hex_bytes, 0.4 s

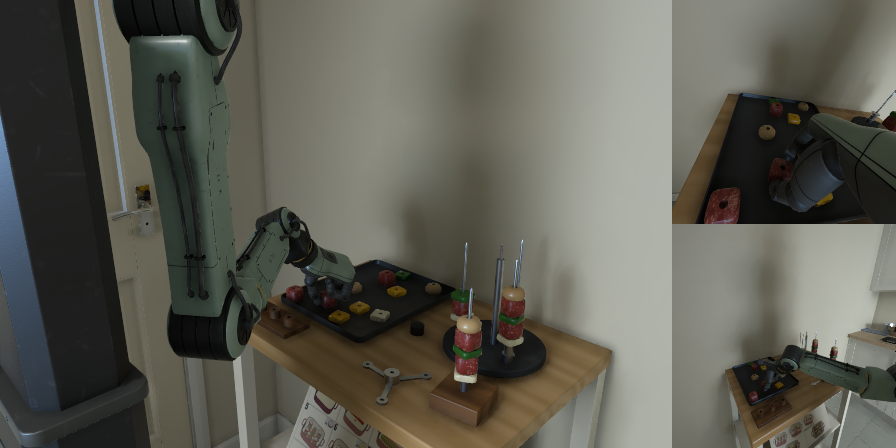R -25 556 1145, -9 94 33, 96 0 27, 14, tips 20 33 149, 21 80 150, 8 52 82, -13 48 73. Base. Camera 584, 0 32 95, 100 1 0

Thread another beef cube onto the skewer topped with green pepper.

85688E5707EF81F873FF18008008008008008008017FD7E08008107D7800800800
